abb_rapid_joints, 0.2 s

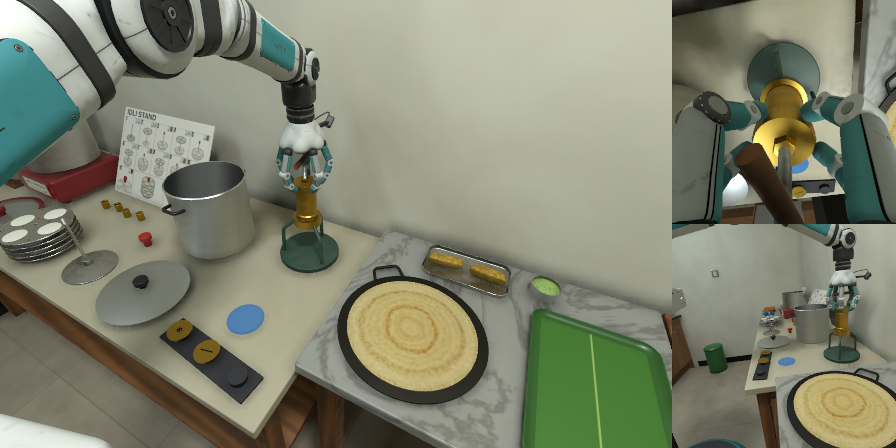R joints 5 65 48 0 68 165, 784 -61 992, 0 0 -100, -99 -17 0, 59, tips 0 -37 147, 36 -11 147, 21 30 147, -22 30 147, -36 -12 147. Torso joints 779. Base. Camera 104 -274 1383, 79 16 -59, 20 -98 0
MoveAbsJ [4.8,64.6,47.7,-0.1,67.7,165.5], vmax, fine, tool0;
g_MoveTo 58.5;
Set_thumb [0.0,-37.4,146.6];
Set_index [35.6,-11.3,146.5];
Set_middle [21.4,30.2,147.0];
Set_ring [-22.3,30.0,146.7];
Set_little [-35.5,-11.7,146.7];
Set_torso [779.2];
Set_base [0.0,0.0,0.0];

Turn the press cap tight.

MoveAbsJ [4.8,64.4,48.1,-0.2,67.4,147.5], vmax, fine, tool0;
g_MoveTo 68.2;
Set_thumb [0.0,-42.9,146.7];
Set_index [41.0,-13.8,146.6];
Set_middle [25.5,35.2,146.6];
Set_ring [-25.7,35.1,146.7];
Set_little [-40.6,-13.2,146.8];
